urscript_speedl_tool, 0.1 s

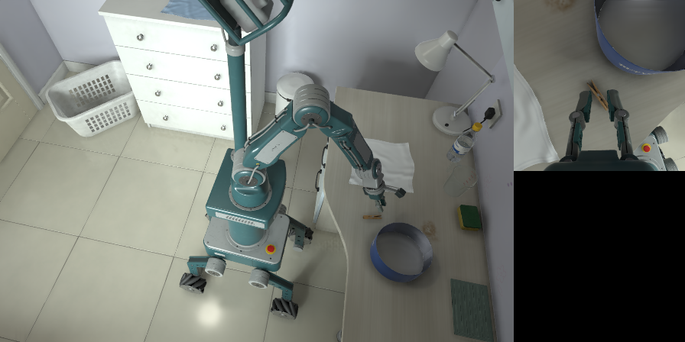R 459 1204 623, 42 87 -26, -52 0 -85, 18. Base. Camera 2079, 0 84 54, 100 0 0

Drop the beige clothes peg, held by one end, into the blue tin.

speedl(in_tool([-0.045, 0.005, 0.013, 0.28, -0.06, -0.58]), a=5)
rq_move(157)
set_base([0.000, 0.000, 0.00])
